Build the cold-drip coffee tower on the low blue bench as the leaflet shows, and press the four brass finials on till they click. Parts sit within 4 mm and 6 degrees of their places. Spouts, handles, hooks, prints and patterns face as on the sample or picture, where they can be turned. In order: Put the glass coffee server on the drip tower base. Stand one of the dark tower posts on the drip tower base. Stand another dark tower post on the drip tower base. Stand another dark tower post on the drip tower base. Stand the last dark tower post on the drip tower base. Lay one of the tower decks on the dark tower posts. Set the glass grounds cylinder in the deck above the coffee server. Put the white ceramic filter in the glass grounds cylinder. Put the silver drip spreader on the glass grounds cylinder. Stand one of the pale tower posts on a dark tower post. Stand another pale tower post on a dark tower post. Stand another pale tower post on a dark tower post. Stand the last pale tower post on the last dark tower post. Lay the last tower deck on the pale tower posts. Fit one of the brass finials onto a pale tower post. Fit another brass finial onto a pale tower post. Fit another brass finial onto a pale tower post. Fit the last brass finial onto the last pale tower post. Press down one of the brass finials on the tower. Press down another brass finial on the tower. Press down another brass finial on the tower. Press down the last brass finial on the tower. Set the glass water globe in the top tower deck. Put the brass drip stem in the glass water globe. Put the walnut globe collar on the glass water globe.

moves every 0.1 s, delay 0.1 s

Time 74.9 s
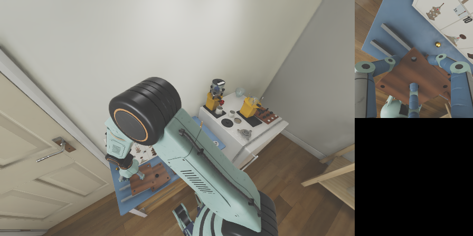C546 R442671309499600500578501563059t500464645i532518646m466520646e485537293

R539476529500497499500
R540477529
R540477529500498499500
R539477529500498499500
R539478528500498499500
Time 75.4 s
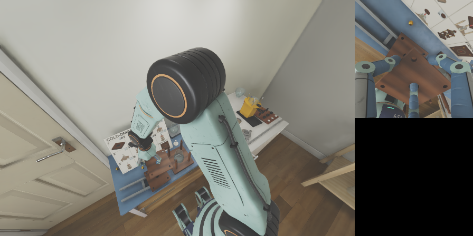C546 R464659325499600499575501566059t500464645i532518646m466520646e503525296

R540480529500498499500
R541483530500497499500
R539490529
R535499526501498499500
R526509519
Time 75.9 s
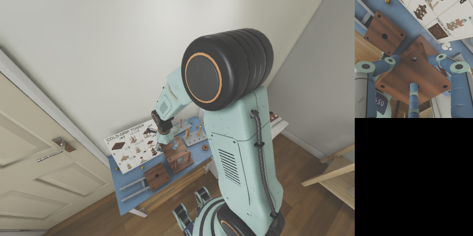C546 R485650340499600499572501569059t500464645i532518646m466520646e517519297

R515517511500499499500
R506517505
Ri461482479m540477478
R500501500501500500500
hold
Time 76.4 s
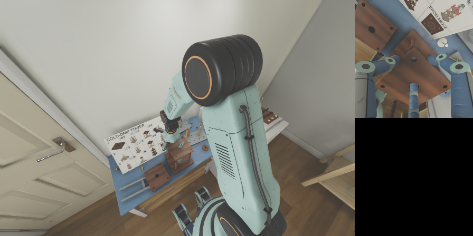C546 R491657344499600500571501570059t500464645i531519646m466520646e517522302

hold
R499507500500499498500
R498514499499498497500
R498514499
R499510500
